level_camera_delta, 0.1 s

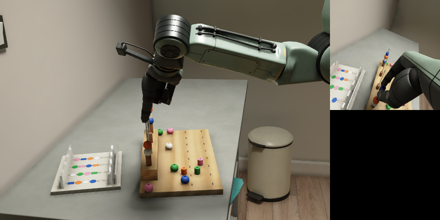R -64 374 982, -30 95 5, 14 0 99, 3, tips 20 40 148, 21 70 150, 8 53 80, -13 50 71. Camera 567, -2 35 94, 100 5 0

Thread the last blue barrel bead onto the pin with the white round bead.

R500520500500500500497t500503499i500496499m500500500r500500500
